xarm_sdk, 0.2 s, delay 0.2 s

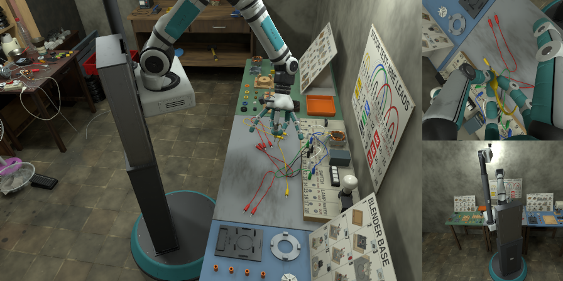R 435 -262 234, -31 -44 -84, 52 66 -54, 8, tips 0 -10 142, 90 -29 145, 9 9 144, -9 9 144, -95 -31 143. Base. Camera -13 -1097 1017, 17 74 -66, 96 -28 -7
arm.set_servo_cartesian([435.4, -262.1, 234.2, -147.3, 1.6, 142.8])
arm.set_gripper_position(41)
arm.move_thumb(0.0, -9.5, 142.2)
arm.move_index(89.8, -29.1, 144.7)
arm.move_middle(9.2, 9.1, 143.7)
arm.move_ring(-9.3, 9.2, 144.0)
arm.move_little(-94.9, -30.7, 142.9)
base.move(0.0, 0.0, 0.0)

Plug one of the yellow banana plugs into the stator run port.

arm.set_servo_cartesian([459.9, -231.3, 319.4, -158.3, 0.6, 139.3])
arm.set_gripper_position(0)
arm.move_thumb(0.0, 5.0, 132.2)
arm.move_index(88.8, -29.1, 144.7)
arm.move_middle(-4.6, -3.0, 132.6)
arm.move_ring(5.7, -3.8, 131.0)
arm.move_little(-92.3, -29.8, 143.8)
base.move(0.0, -0.1, 0.0)
